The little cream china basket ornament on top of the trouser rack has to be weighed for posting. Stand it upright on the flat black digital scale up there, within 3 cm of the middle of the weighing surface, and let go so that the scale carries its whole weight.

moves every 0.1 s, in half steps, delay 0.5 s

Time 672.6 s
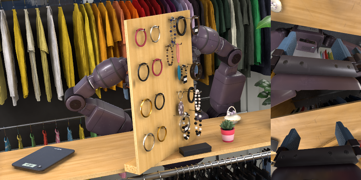C513 R493620724500600499597500525094e418618728 L551594709500600500403500476094e612584758

hold
R509496508501504501500 L501496499499500501500
R525490520504512501500e519480491 L506492497499500504500
R541486533507522501500e532472483 L511484497496500510500
R551484539511530502500e539468476 L517478497493502513500
R555484541513536501500e543468474 L518474495493502513500
R555484541514536500500e544470473 L515472495493502513500
R555486538513536498500e546474472 L515474495492502514500
R558488535513536498500e547474476 L517472497492502514500
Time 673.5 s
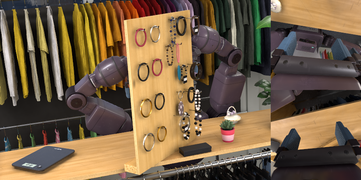C513 R496619727499600501598500519094e420616728 L551593709498600499403497476094e613584758

R562490533514536497500 L521472495492500514500
R563492532514536497500e543476486 L520472496492500514500
R563492529513536495500e543476486 L520472496492502514500
R566494523513536495500e542478490 L520472496492502514500
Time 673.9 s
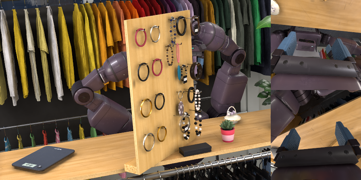C513 R507616735500599510600500494094e429609723 L555587708488599494403487478094e617584759

R569496520513536495500e542482487 L521472495493500513500
R569500517511536494500e541484489 L523472496493500513500e525510493
R570502513511536491500 L523472496491502513500e528510491
R568504509511536491500e535486492 L523472496491502513500
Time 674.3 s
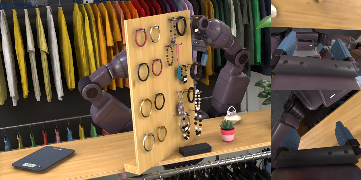C513 R520614742506598518595500468094e438603719 L559581707477597488405475480094e622585760

R570506505511536491500e536488487 L523472499491500513500
R571510500508536491500 L524472498492500514500
R569512496507536490500 L527472498492500514500
R569514493508536488500 L527474498491500513500
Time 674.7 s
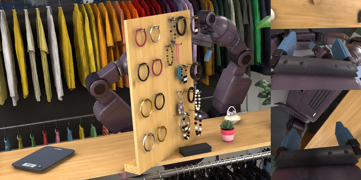C513 R535613746515596524583500445094e447599716 L563575706468593483408465482094e626586760

R569516488508536488500 L523476499490500510500
R567518483505536488500e531494493 L516480501495500509500
R564520481504536487500 L510488501497502506500
R563522477504536487500
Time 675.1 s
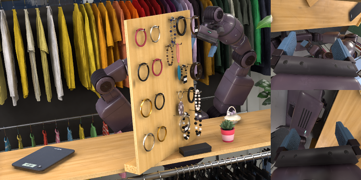C513 R549615747527593525566500425094e455596715 L568569706459588478412455485094e631587761

R561524475504536487500e526488505
R561524472504536487500e530492498
R560526468501536487500e530492503 L500500500
R558526464501536487500e530492503
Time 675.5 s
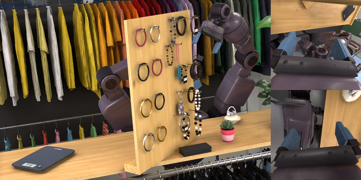C513 R564618745541589520544500410094e461593715 L573565706452584473416448488094e635589762

R555528464500536486500e530490506
R554528463500536486500e534492504
R551530463498536487500e537494502
R549528459498536487500e541494500
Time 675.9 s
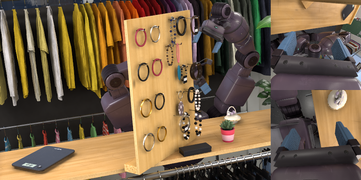C513 R577623740552584511520501402094e467591715 L573565706452583473416447489094e635589762

R545526460497532489500e538496497
R537524466497524492500e535498500
R523516478497514494500
hold
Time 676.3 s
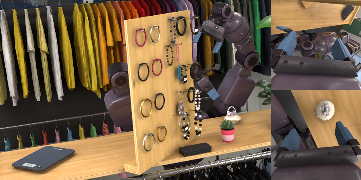C513 R589629732561579497494501400094e474590716 L573565706452583473416448489094e635589762

hold
hold
R501504499
R510520498
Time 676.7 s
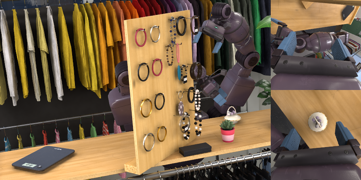C513 R597634725564575483474500403094e483589715 L573565706452583473416448489094e635589762

R520538496
R527556498
R530568495
R528570496
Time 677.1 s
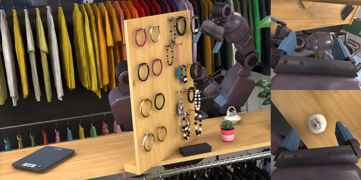C513 R598635724565574482473500404094e484589716 L573565706452583473416448489094e635589762

R524564495
R515550498e534502502
R510536498e524508489
R504518498e512508487
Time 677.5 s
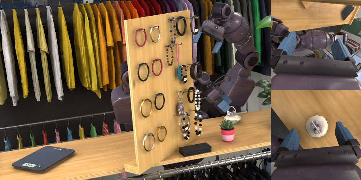C513 R603645724565574482473500404094e491589716 L573565706452583473416448489094e635589762

hold
hold
hold
R500500500500502503495
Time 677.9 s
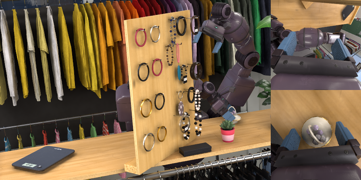C513 R607656723565574482473500404094e497589717 L573565706452583473416448489094e635589762

hold
R501500499500500500500
hold
R500500500500500500495
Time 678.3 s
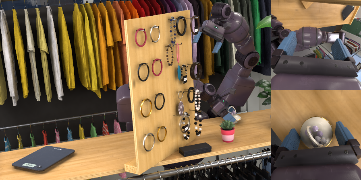C513 R607657723565574482473500404094e498590715 L573565706452583473416448489094e635589762

R500500500500500500495
R500500500500500500495
R500500500500500500495
hold
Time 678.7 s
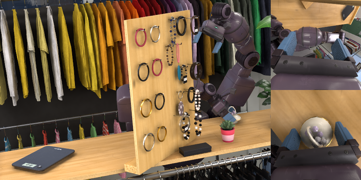C513 R607657723564575481472500404089e499590715 L573565706452583473416448489094e635589762

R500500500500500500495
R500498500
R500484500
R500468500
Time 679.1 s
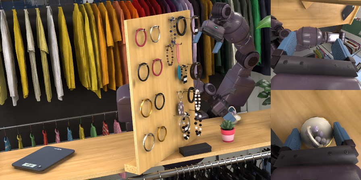C513 R607657723564575481472500404083e499590715 L573565706452583473416448489094e635589762

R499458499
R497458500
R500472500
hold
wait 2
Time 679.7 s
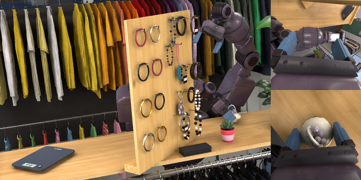C513 R607654723564575481472500404083e497590714 L573565706452583473416448489094e635589762

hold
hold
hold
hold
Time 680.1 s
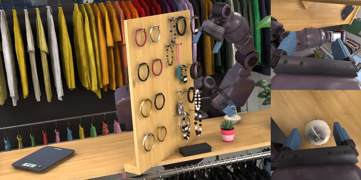C513 R607648723564575481472500404084e496590713 L573565706452583473416448489094e635589762

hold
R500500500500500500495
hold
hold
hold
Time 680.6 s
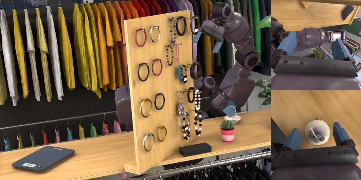C513 R607648723564575481472500404084e496590713 L573565706452583473416448489094e635589762

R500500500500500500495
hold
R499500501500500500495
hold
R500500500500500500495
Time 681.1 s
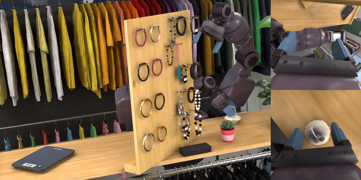C513 R607648723564575481472500404073e496590713 L573565706452583473416448489094e635589762

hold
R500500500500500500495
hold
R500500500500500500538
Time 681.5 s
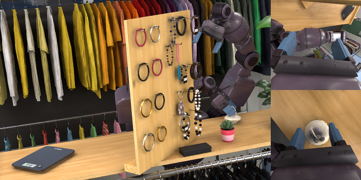C513 R607648723564575481472500404063e496590713 L573565706452583473416448489094e635589762

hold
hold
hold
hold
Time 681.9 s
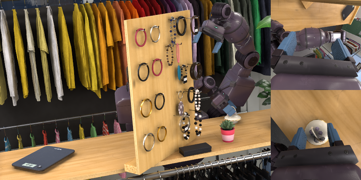C513 R607648723564575481472500404055e495590713 L573565706452583473416448489094e635589762

hold
R500506500
R500522500
R501538501
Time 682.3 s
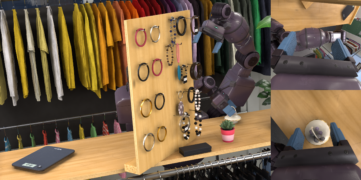C513 R607648723564575481472500404077e495590713 L573565706452583473416448489094e635589762

R501542501
R501532501
R500518500
hold
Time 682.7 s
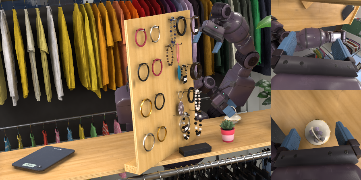C513 R607649723564574481472500404093e496590713 L573565706452583473416448489094e635589762

hold
hold
R500500500500498500495
hold
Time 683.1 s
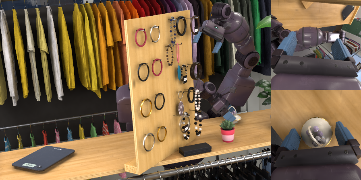C513 R607656723564575481472500404093e498590715 L573565706452583473416448489094e635589762

hold
hold
hold
R501500501500500500495
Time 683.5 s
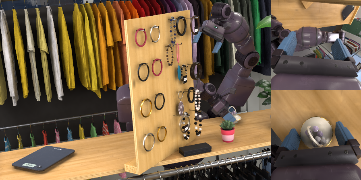C513 R607657723564575481473500404093e499590715 L573565706452583473416448489094e635589762

hold
R500500500500500500495
hold
R500500500500500500495
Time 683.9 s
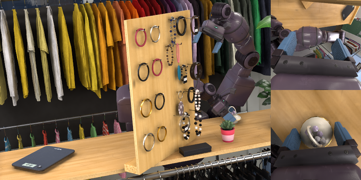C513 R607657723564575482473500404088e498590714 L573565706452583473416448489094e635589762

R500496500
R500482500
R500466500
R500458500
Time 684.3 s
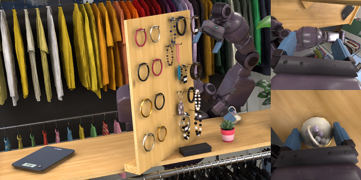C513 R607657723564575482473500404083e499590714 L573565706452583473416448489094e635589762

R499460499
R500474497
hold
hold
R497500503
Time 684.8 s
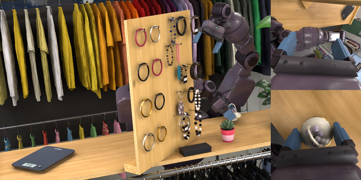C513 R607652723564575482473500404083e497590713 L573565706452583473416448489094e635589762

R479494508500502500500e479490516
R457486514500504500500e457486520
R427482514500506500500e430492514
R405482508500510500500e409506492
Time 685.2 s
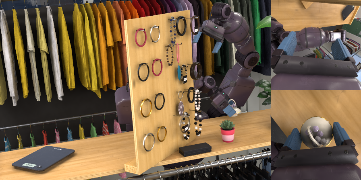C513 R607648723564575482473500404083e496591712 L573565706452583473416448489094e635589762

R392486495500512500500e395516487
R388488486500512500500e385522494
R385490480500512500500e380528503
R385492477501512501500e379536507
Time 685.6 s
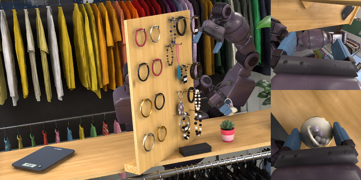C513 R601646725564574481472500404083e491589715 L573565706452583473416447489094e635589762

R386494473501512501500e380544508
R387498469501512501500e381554510
R387498466500512500500e383564514
R387498463499512501500e386574520
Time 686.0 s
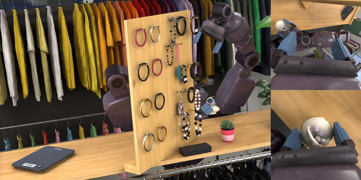C513 R579643723563574476464500407083e470592714 L573565705452583473416448489094e635589762

R387498463499512501500e391580526
R388500461501512501500e398588530
R388502459501512501500e406592536
R390502457501512501500e415596541
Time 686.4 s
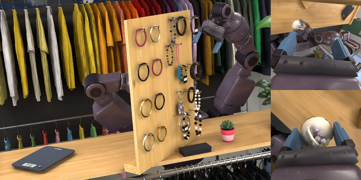C513 R552642717560574470455500411083e439604716 L573565705452583473416447489094e635589762

R390500457499514501500
R390502457499514501500
R389502454501512501500
R389502454501512501500
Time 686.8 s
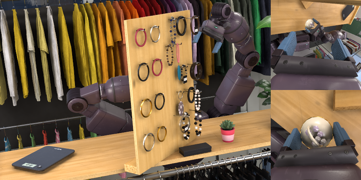C513 R532642710558574466449500414083e422617721 L573565706452583473416448489094e635589762

R391502453500512500500
R391502453499514501500e473574543
R391504453500514503500e479566540
R391504453500512503500e486558536
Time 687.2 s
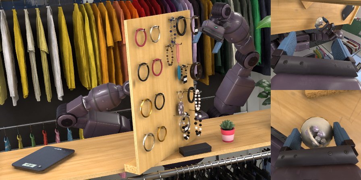C513 R506642700554574460441500419083e403643733 L573565706452583473416448489094e635589762

R389504452500512500500e490552534
R389504452500514500500e493542531
R391504450500514500500e495532526
R392504451499512501500e498524520
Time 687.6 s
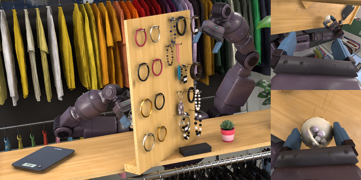C513 R487643692551574456435500424083e398655740 L573565706452583473416448489094e635589762

R391506450499512501500e498522517
R391506450501514501500e499510513
R391504450501514501500e499506507
R391504450499514501500e500498503
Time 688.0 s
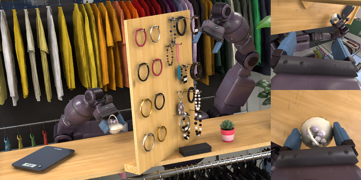C513 R464644682547574452428501430083e395666748 L573565706452583473416448489094e635589762

R392504449499512501500e500494500
R392506449500512500500e501488490
R393506447501514501500e501484490
R393506447499514501500e502480486
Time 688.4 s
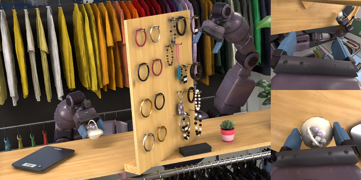C513 R442645672543574449423501437083e394671751 L573565705452583473416448489094e635589762

R398506451499512501500e502476483
R406506457499510501500e503476479
R428502463500508503500e505478480
R450504475
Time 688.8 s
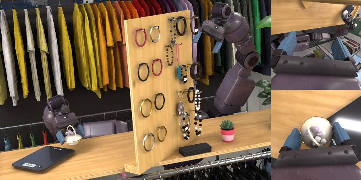C513 R420646661539574445418501443083e394670751 L573565706452583473416447489094e635589762

R473500485
hold
hold
hold
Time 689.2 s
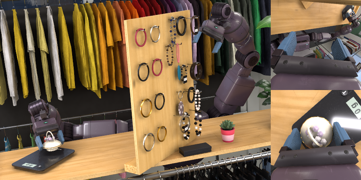C513 R400647652534574442414500450083e395665748 L573565706452583473416447489094e636589762

R504506496
R507514496
R507518496
R504516498
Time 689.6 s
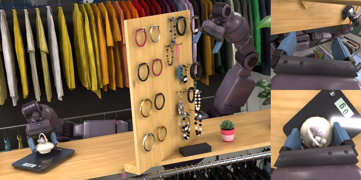C513 R395647649533574442413500451083e396663745 L573565706452583473416448489094e635589761

R501514499
R501510499
hold
hold
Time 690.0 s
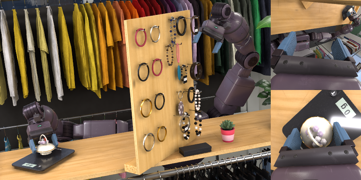C513 R396649649533575442413500451083e396663746 L573565705452583473416448489094e635589761

hold
R500502500500500500511
hold
hold
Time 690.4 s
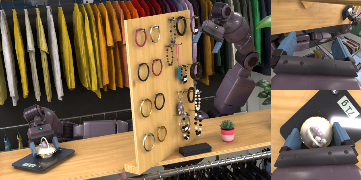C513 R396651648533574442413500451083e395664747 L573565706452583473416448489094e635589761

hold
hold
hold
hold
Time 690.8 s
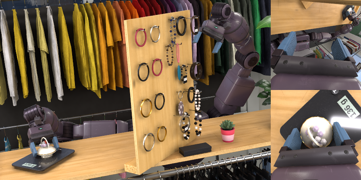C513 R396651648533574442413500451083e395664747 L573565706452583473416448489094e635589762

hold
hold
hold
R497488506
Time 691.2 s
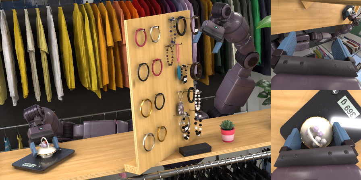C513 R396651648533574442413500451085e395664747 L573565706452583473416448489094e635589761

R493468513
R485444525
R480422536
R476408543
